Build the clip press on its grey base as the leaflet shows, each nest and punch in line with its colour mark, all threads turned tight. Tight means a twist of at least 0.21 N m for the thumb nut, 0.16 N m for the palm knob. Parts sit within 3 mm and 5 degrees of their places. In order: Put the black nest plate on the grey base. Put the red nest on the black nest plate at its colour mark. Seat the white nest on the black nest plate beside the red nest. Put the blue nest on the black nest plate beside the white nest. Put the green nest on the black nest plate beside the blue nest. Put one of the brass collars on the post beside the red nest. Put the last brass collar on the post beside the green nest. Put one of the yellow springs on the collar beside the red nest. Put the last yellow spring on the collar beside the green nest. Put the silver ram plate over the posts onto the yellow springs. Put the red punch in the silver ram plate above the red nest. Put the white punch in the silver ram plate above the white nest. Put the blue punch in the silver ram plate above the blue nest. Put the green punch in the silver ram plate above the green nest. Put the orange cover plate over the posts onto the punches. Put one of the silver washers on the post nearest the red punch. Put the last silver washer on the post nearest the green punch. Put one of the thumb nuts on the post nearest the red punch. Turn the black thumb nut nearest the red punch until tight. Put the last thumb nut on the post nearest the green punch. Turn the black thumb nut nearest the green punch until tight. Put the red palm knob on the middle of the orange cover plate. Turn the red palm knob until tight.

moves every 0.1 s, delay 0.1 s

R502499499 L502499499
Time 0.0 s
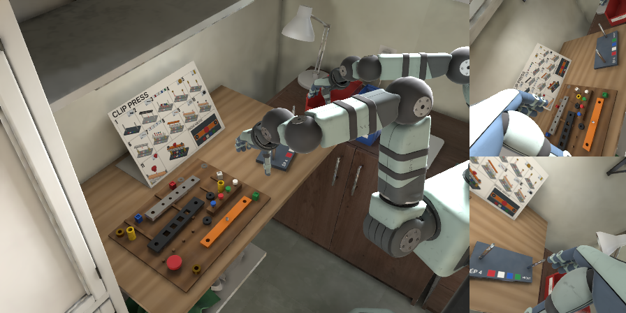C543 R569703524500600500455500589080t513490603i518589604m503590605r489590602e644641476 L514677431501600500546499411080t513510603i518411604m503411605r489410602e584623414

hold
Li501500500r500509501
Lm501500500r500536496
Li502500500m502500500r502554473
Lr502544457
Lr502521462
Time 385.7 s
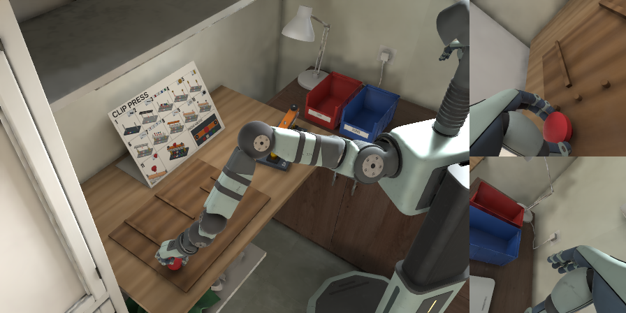C543 R692698571500600500471500596080t513490603i518589604m503590605r489590602e745661505 L456768419501600500598499480040t512488604i520435606m506435606r491466555e514668439

Lt501495500i500502500m500503499
Lt501485498i499505499m500506498r500500498
Lt502476495i499509498m499510497
Lt502476495i499510498m499510497r500500498
Li499512498m500512497r500500498
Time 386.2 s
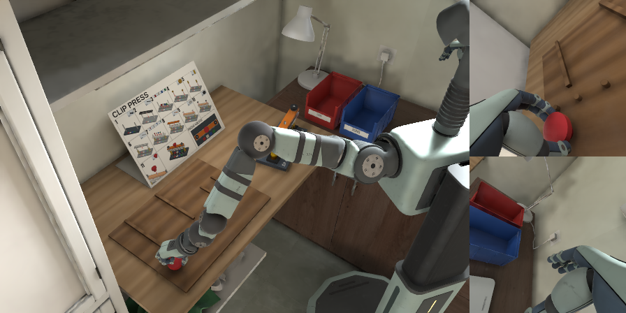C543 R692698571500600500471500596080t513490603i518589604m503590605r489590602e745661505 L456768419501600500598499480037t513486604i520436605m505436605r491466553e514668439

Lr500500498
Lt501477494r500500498
Lr500500498
hold
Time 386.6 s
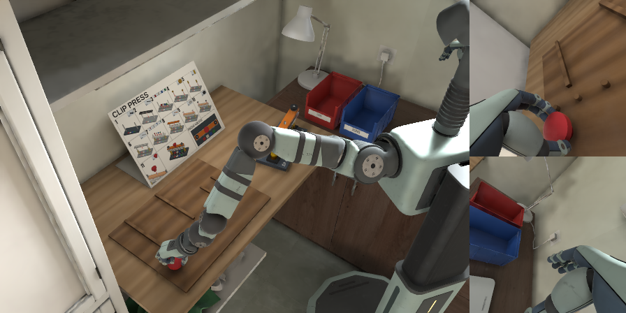C543 R692698571500600500471500596080t513490603i518589604m503590605r489590602e745661505 L456768419501600500598499480037t513486605i521436605m506436605r491466551e514668439

Lr500499498e501498496
hold
Le503495491
Lr500499498
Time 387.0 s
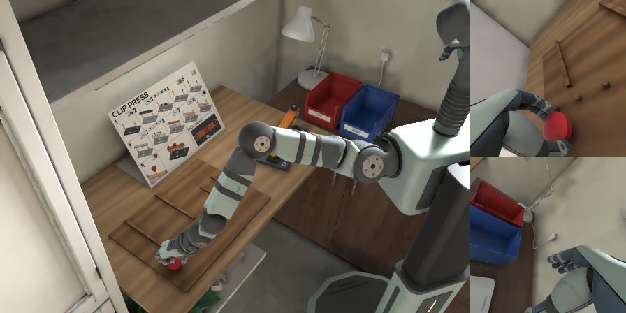C543 R692698571500600500471500596080t513490603i518589604m503590605r489590602e745661505 L456768419501600500598499480037t513486604i521436605m506436605r491465549e514667437

L501497499
L501494499
L501487500e504490500
L502480500e507484501
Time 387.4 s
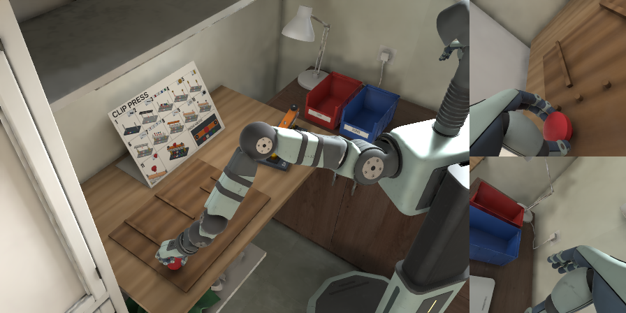C543 R692698571500600500471500596080t513490603i518589604m503590605r489590602e745661505 L456767419501600500598499480037t513486604i521436605m506436605r491464547e515666436

L504473503
L507469507
L513471516
L518475524500501500500
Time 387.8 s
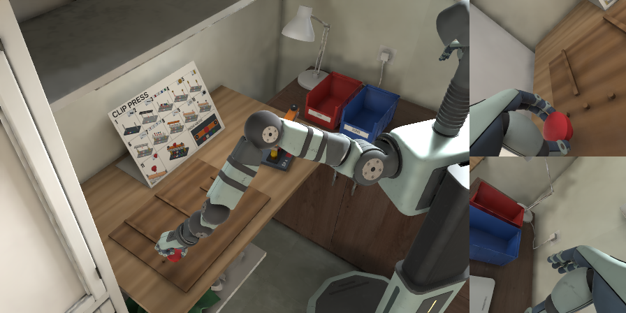C543 R692698571500600500471500596080t513490603i518589604m503590605r489590602e745661505 L458757420501600500598499480037t513485604i521436605m506436605r491464547e518658438

L524481533500502500500
L528486539500503500500
L531489544500503500500
L532490545501503500500
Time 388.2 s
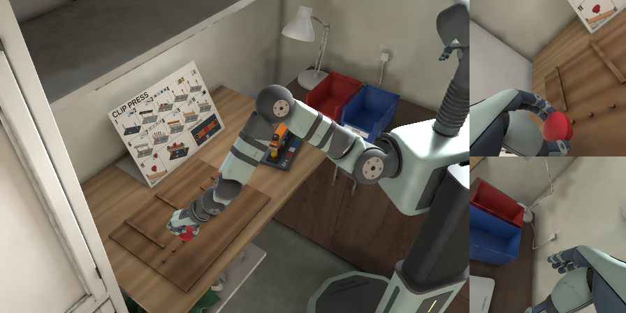C543 R692698571500600500471500596080t513490603i518589604m503590605r489590602e745661505 L467749433501600500597499477037t513485604i521436605m506436605r491464547e525648449

L533491545
L532491545500502500500
L532491545500503500500
L532491545500503500500
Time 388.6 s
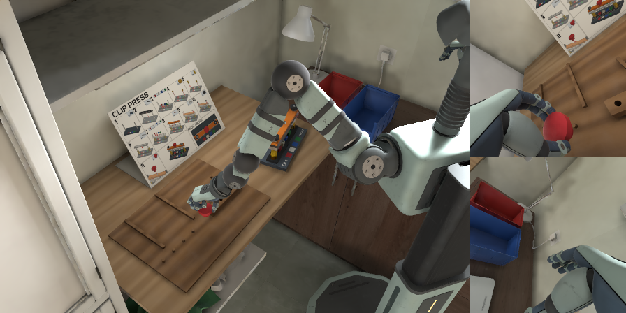C543 R692698571500600500471500596080t513490603i518589604m503590605r489590602e745661505 L480745453500600500597500474037t513485604i521436605m506436605r491464547e535640462

L533491546500503500500
L532491546500503499500
L532491544501503499500
L532491544
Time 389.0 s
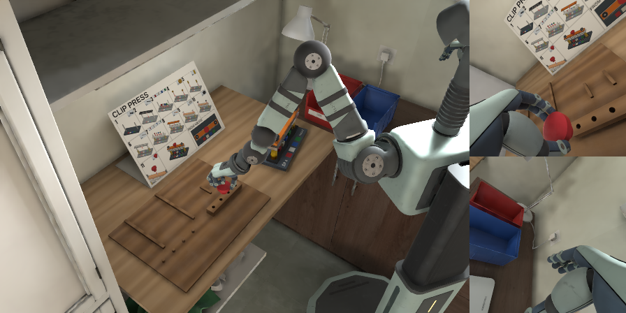C543 R692698571500600500471500596080t513490603i518589604m503590605r489590602e745661505 L495741474501600500595499470037t513485604i521436605m506436605r491464547e554634479

L532491545500502500500
L531491545500503500500
L532491545500503500500
L532492544501503500500e549502509
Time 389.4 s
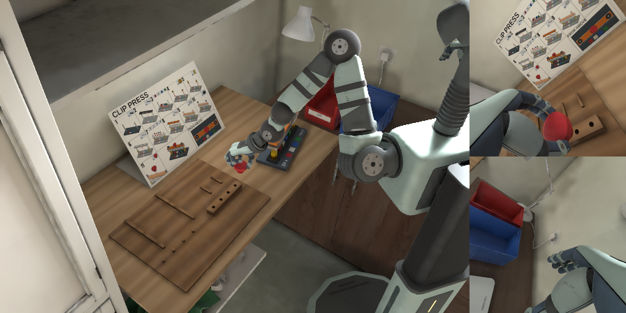C543 R692698571500600500471500596080t513490603i518589604m503590605r489590602e745661504 L509737494500600500594500466037t513485604i521436605m506436605r491464547e577636491

L531492544501503500500e537496496
L530491545501503499500e528492489
L530490545500502499500e520492487
L531491545500502500500e512492488
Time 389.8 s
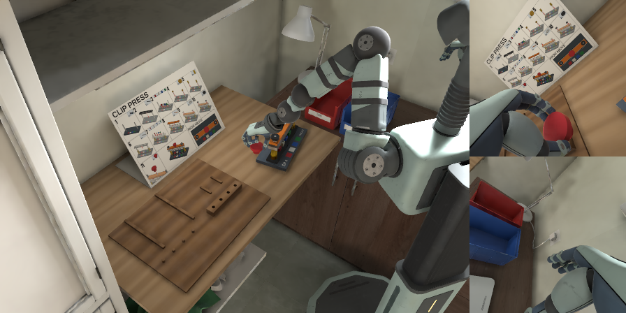C543 R692698571500600500471500596080t513490603i518589604m503590605r489590602e745661504 L520734510500600500593500463037t513485604i521436605m506436605r491464547e589634489

L531491545500503500500e505493490
L531492546500503500500e498496494
L529493546501503500500e492499499
L528495545501503500500e487502505
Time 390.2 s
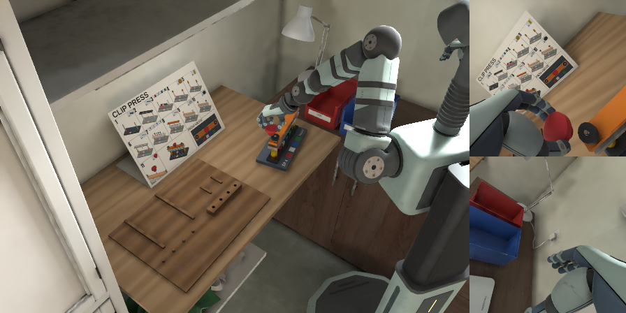C543 R692698571500600500471500596080t513490603i518589604m503590605r489590602e745661504 L535730532500600500591500460037t513485604i521436605m506436605r491464547e591631485

L524500541e484506511
L520505536500502500500e484510516
L514509526e486512517
L509511517e492512515
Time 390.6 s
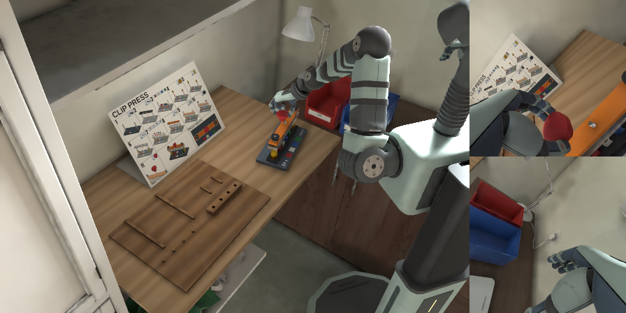C543 R692698571500600500471500596080t513490603i518589604m503590605r489590602e745661504 L545731549500600500590500457037t513485604i521436605m506436605r491464547e585635490

L504510508
L501508502501501500500
L500505499
hold
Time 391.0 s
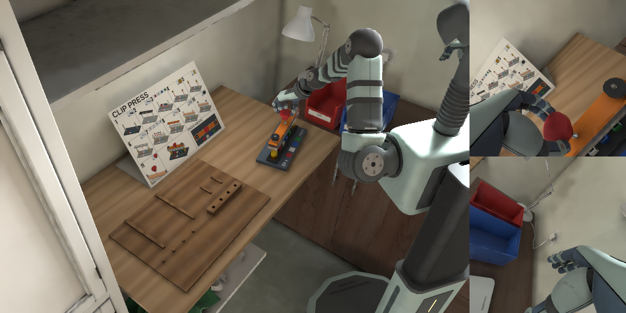C543 R692698571500600500471500596080t513490603i518589604m503590605r489590602e745661504 L547735553500600500590500456037t513485604i521436605m506436605r491464547e584637493

Lt503477494i498513497
hold
hold
hold
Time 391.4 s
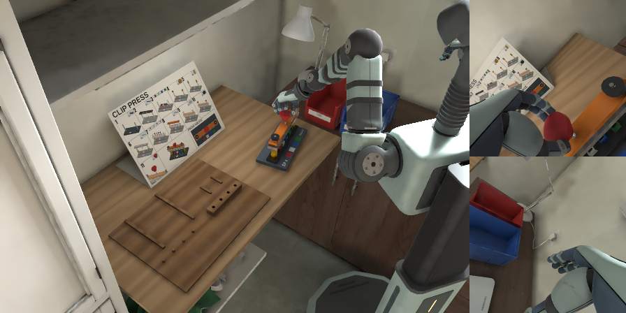C543 R692698571500600500471500596080t513490603i518589604m503590605r489590602e745661504 L547735553500600500590500456037t513486604i520436605m506436605r491464547e584637493

L499499498
L498499498
hold
hold
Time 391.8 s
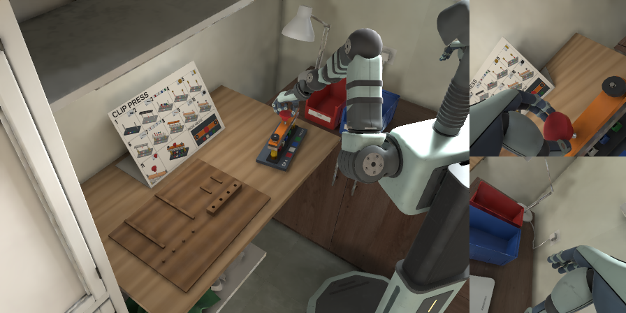C543 R692698571500600500471500596080t513490603i518589604m503590605r489590602e745661504 L547735553500600500590500456037t514486604i520436605m506436605r491464547e584637493

hold
L499500498499500500500t501476494i498512498
L500501498498500499500
L500502498498500499500
L500502498
L499503498
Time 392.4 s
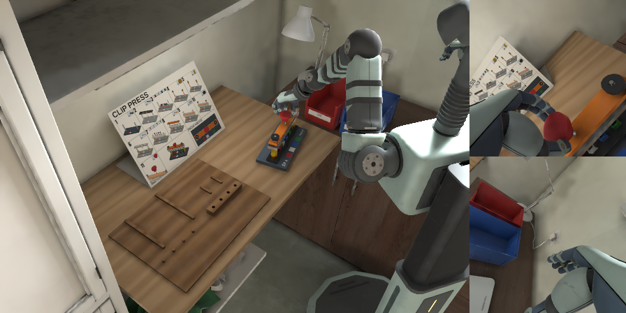C543 R692698571500600500471500596080t513490603i518589604m503590605r489590602e745661504 L547736552501600498590499456037t513486604i520436605m506436605r491464547e583638494

L499504498
L499505499
L500505499
L500504499t500477494
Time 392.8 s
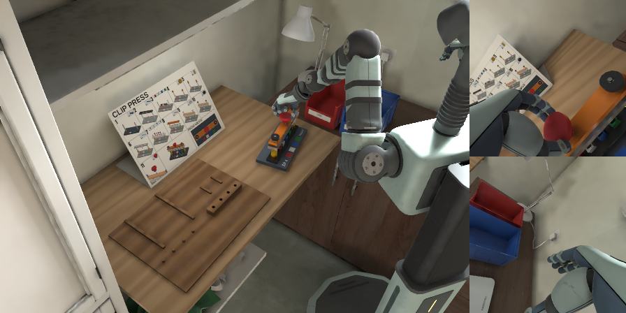C543 R692698571500600500471500596080t513490603i518589604m503590605r489590602e745661504 L547738552501600498590499456037t513486604i520436605m506436605r491464547e583638494

hold
L499500498
hold
hold
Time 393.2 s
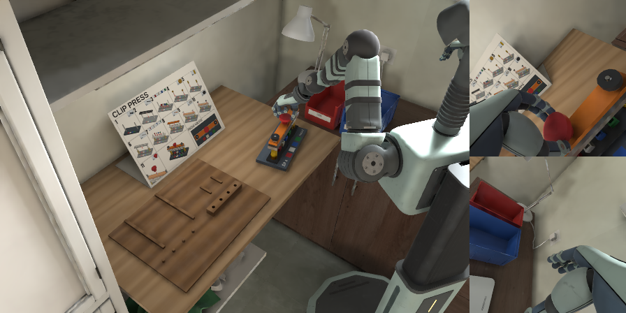C543 R692698571500600500471500596080t513490603i518589604m503590605r489590602e745661504 L547739552501600498590499456037t512486604i520436605m506436605r491464547e583639495

hold
Lt500486498i499507499m500507499
Lt500498500i500501500m500501500
Lt500501500i500499500m500499500
hold
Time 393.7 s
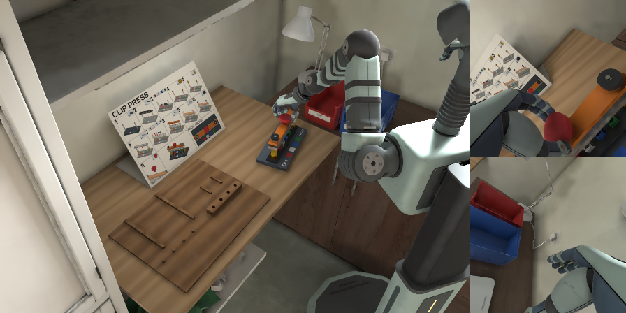C543 R692698571500600500471500596080t513490603i518589604m503590605r489590602e745661504 L547739552501600498590499456040t512488605i520435606m506435606r491464547e583639495

Lt500500499i500499500m500499500
Li500499500m500499500
Lt500503500i500496500m500496500
Lt500507500i500493499m500493499r500501503
Li500494500m500495500r500501504
Lt500503500i500497500m500497500r500501505
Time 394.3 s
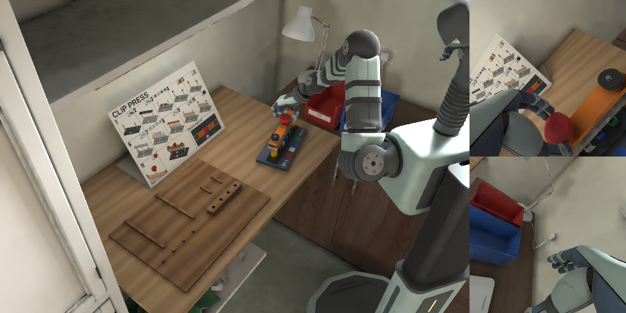C543 R692698571500600500471500596080t513490603i518589604m503590605r489590602e745661504 L547739552500600498590499456047t512491604i520431605m506431606r491465548e583639495

Lr500501505
Lr500501504
hold
hold
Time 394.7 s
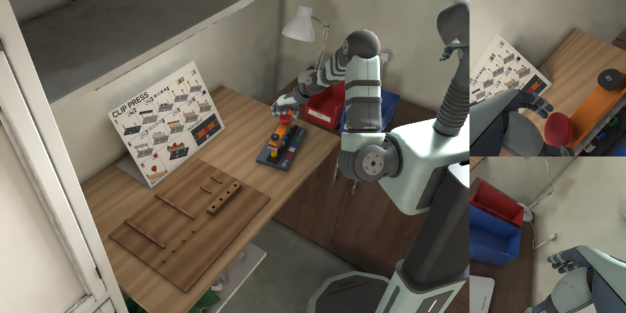C543 R692698571500600500471500596080t513490603i518589604m503590605r489590602e745661504 L547739552500600498590499456054t512494604i520428605m506428606r492466554e583639495

L504501497r500500501
L509501496501500499500
L514500503e501502503
L516500511501500500500e499506506
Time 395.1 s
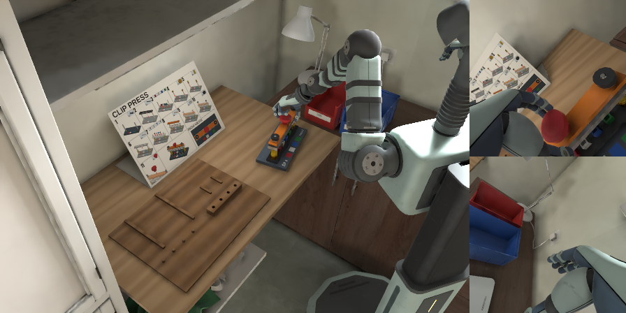C543 R692698571500600500471500596080t513490603i518589604m503590605r489590602e745661504 L549739552501600499590499456055t512494604i520427605m505426606r491466555e584639495

L519501511e503507507
L521501506m500506499e508504504
L520500496m500508499e504500501
L517500488m499509499e498498498
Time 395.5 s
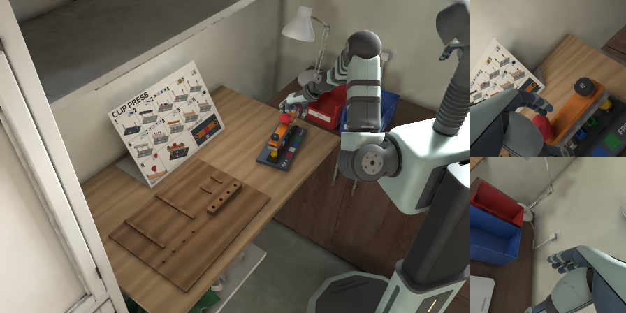C543 R692698571500600500471500596080t513490603i518589604m503590605r489590602e745661504 L557739556501600499590499456055t512494604i520428605m506424605r491466556e585640496

L510499480m499507499e496495494
L503499476
L494500474
L488501475m498498501
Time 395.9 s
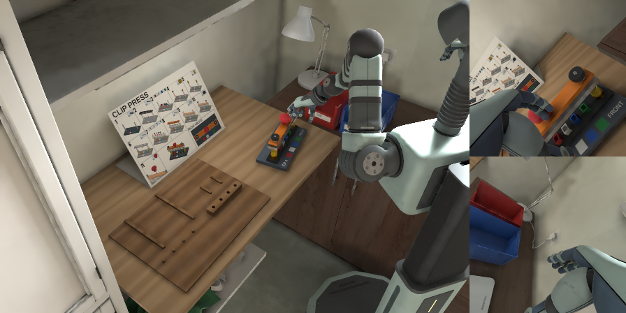C543 R693698571500600500471500596080t513490603i518589604m503590605r489590602e745661504 L561739549501600500589499455051t512494604i520428605m506433604r491466556e585638494

L483502479m498496501
L479501486m499496501
L477501493i499495500m500497501
L477501501i500492500m501498500
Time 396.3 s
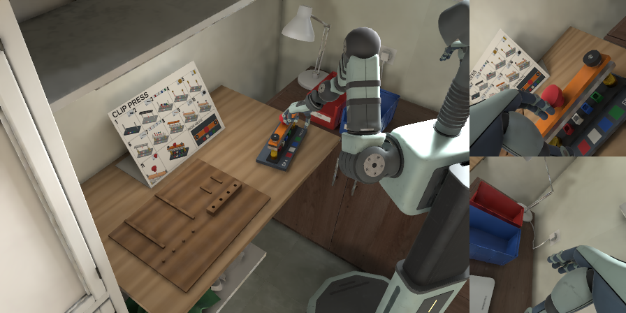C543 R692698571500600500471500596080t513490603i518589604m503590605r489590602e745661504 L555739541501600499590499455049t512494604i520435605m504430605r491466556e581635490

L481501510i500490500m501499500
L487500518i502489500
L495500523i502490499
L503500525
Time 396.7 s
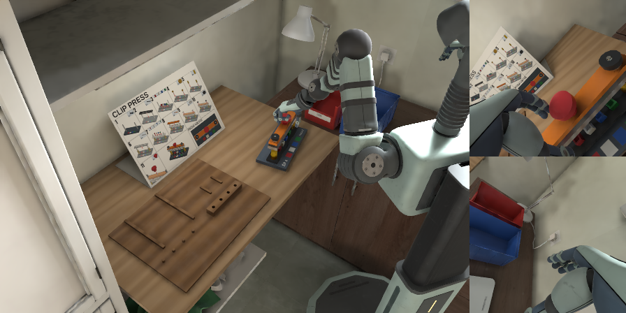C543 R692698571500600500471500596080t513490603i518589604m503590605r489590602e745661505 L548740545501600499590499456055t512494604i518425605m505428605r491466556e577637492

L510499522i502500500
L515499518i501503500
L519499511i500505501
L521500505m501506499
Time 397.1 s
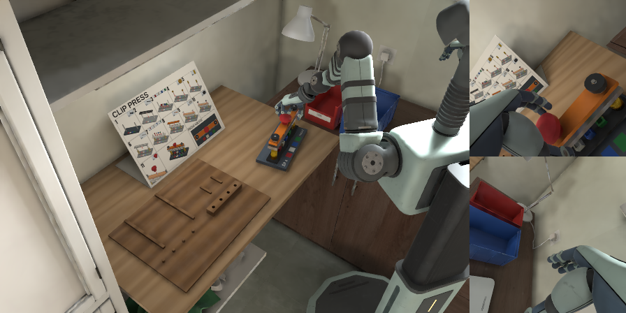C543 R692698571500600500471500596080t513490603i518589604m503590605r489590602e745661504 L552740555501600499590499456058t512494604i521424605m505423605r491466556e579640496

L520500496i499503500m500508499
L517500488i500502500m499509499
L510499480i500501500m498508500
L503499476
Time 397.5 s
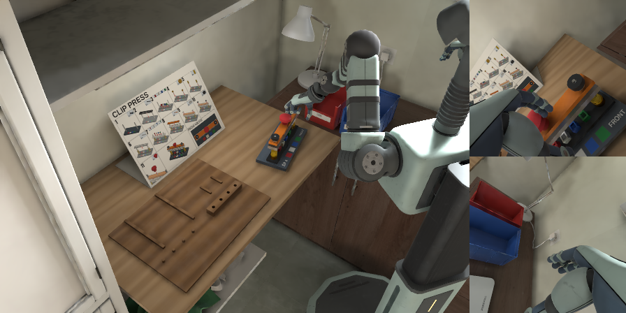C543 R693698571500600500471500596080t513490603i518589604m503590605r489590602e745661504 L560740554501600499589499455053t512494604i520428605m507428605r491466556e584640496

L495500473
L488501475
L483502479m499497501
L479501485m499496501
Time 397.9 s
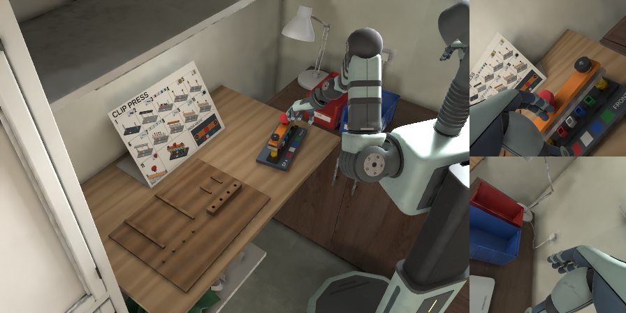C543 R692698571500600500471500596080t513490603i518589604m503590605r489590602e745661504 L559739544501600500589499455049t512494604i520431605m505433605r491466556e583636492

L477501492i500495500m500496500
L477501501i500492500
L481500510i500490500
L487500518i501488500
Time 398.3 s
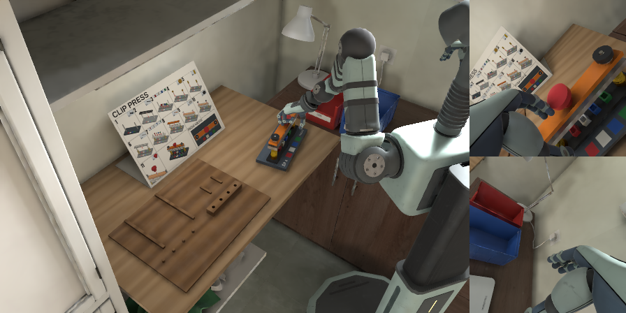C543 R692698570500600500471500596080t513490603i518589604m503590605r489590602e745661505 L550740542501600499590499456051t512494604i518432605m505428605r491466556e577636491

L495500524i502490499
L503500525
L510500521i503500500
L515499516i501503500
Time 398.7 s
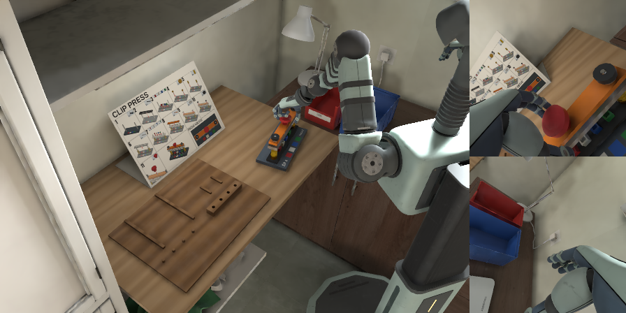C543 R692698571500600500471500596080t513490603i518589604m503590605r489590602e745661504 L550740552501600499590499456057t512494604i520422605m504425605r491466556e578640495

L519499511i500505501m501503500
L521500505m502506500
L520500496m501509500
L517500488
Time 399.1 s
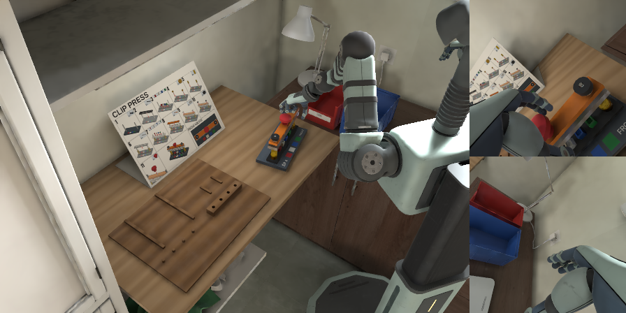C543 R692698571500600500471500596080t513490603i518589604m503590605r489590602e745661504 L557740556501600499590499456056t512494604i520427605m506423605r491466556e582641497

L510499480i500501500m499508499
L503499476m499504499
L495500474
L488501475m498499501
